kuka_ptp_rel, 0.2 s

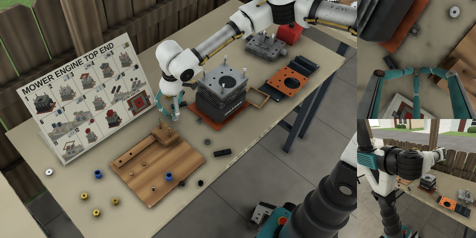R joints 84 8 -110 76 88 -68 -20, 618 50 26, 0 0 -100, 0 100 0, 18, tips 0 -16 199, 14 8 199, -14 8 199. Torso joints 401. Base. Camera 81 656 1024, 40 -48 -79, -77 -64 0

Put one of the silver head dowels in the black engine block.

PTP_REL {A1 -0.12, A2 -0.10, A3 0.14, A4 -0.44, A5 0.25, A6 -0.13, A7 -0.42}
GRIP(18.9)
